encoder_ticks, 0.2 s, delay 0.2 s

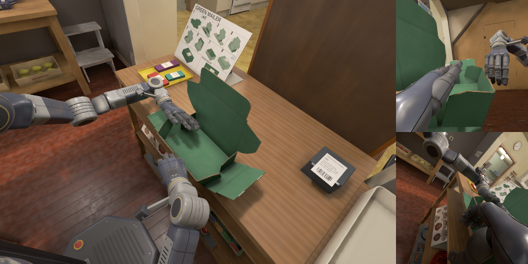R joints 65 37 -84 114 74 -66 -37, 389 -39 896, 10 32 -94, 28 90 34, 60, tips 16 9 124, 21 85 125, 4 84 125, -12 85 122, -27 87 109. L joints 31 49 -47 48 113 -93 -61, 507 90 898, -38 -66 -64, -35 75 -56, 29, tips 55 -104 74, 27 -142 99, 4 -153 102, -17 -145 98, -40 -123 84. Torso joints 546. Base. Camera 262 -302 1485, 44 46 -77, 78 -62 7
2789,2469,1088,3346,2884,1299,1624,60,16,9,124,21,85,125,4,84,125,-12,85,122,-27,87,109,2401,2607,1509,2599,3339,995,1349,29,55,-104,74,27,-142,99,4,-153,102,-17,-145,98,-40,-123,84,546,0,0,2048

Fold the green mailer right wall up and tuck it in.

2716,2506,1150,3294,2914,1306,1625,60,15,9,124,21,85,125,4,85,126,-12,85,122,-28,87,109,2389,2607,1510,2574,3339,990,1329,29,55,-104,74,27,-144,96,5,-153,103,-18,-145,97,-41,-122,86,545,0,0,2048
